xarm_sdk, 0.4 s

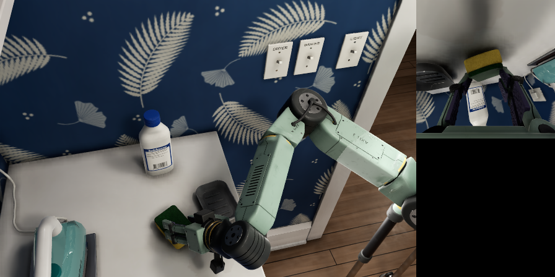R 796 -109 50, 41 -64 -65, 91 33 24, 55. Camera 835 350 848, -15 -66 -73, -98 22 0
arm.set_servo_cartesian([795.9, -109.0, 50.0, 159.6, 46.3, 95.1])
arm.set_gripper_position(392)

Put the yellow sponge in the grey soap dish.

arm.set_servo_cartesian([793.7, -102.4, 38.5, 159.8, 46.1, 95.2])
arm.set_gripper_position(390)
